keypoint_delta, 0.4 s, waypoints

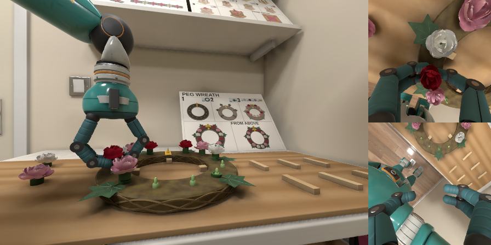R 108 -188 135, 0 100 -1, 59 1 81, 49, tips 0 -33 130, 12 32 131, -12 32 131. L -131 79 253, 0 100 -1, 86 0 50, 8, tips 0 16 130, 12 -8 131, -12 -9 131. Base. Head -9 0. Camera 980, 0 0 100, 100 0 0

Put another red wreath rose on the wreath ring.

R499500499498500497503500505t500500500i500500500m500501500 L499508500498500498506500502t500498499i500501499m500501500 B500500500
